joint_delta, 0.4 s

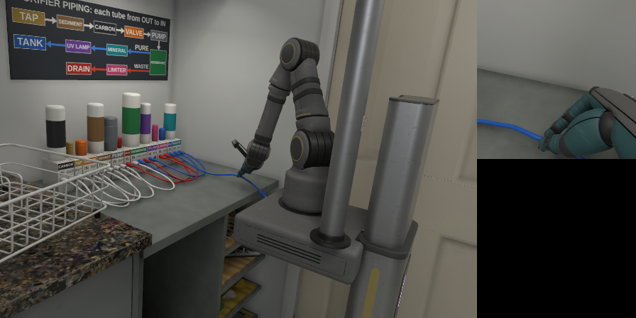R joints 38 21 14 146 39 -44 39, 390 -210 45, 64 -6 -76, -8 -100 0, 0, tips 14 33 106, 14 45 106, 5 37 53. Torso joints 580. Base. Camera -251 924 447, 48 -84 -26, -85 -52 9

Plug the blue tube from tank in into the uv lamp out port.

R356500582453919395404500t503529485i507470484m500500500 B500500500
